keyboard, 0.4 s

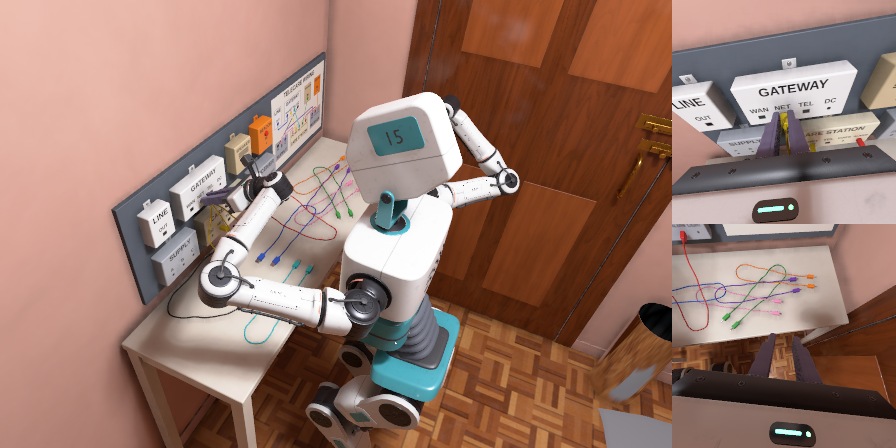R 294 886 1419, -38 86 33, 65 0 76, 31. L -308 835 1037, -80 48 36, 41 0 91, 14. Base. Camera 1117, 4 66 75, 100 -6 0

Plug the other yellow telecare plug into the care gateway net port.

L> d4 f5 s2 i2 j5 x14
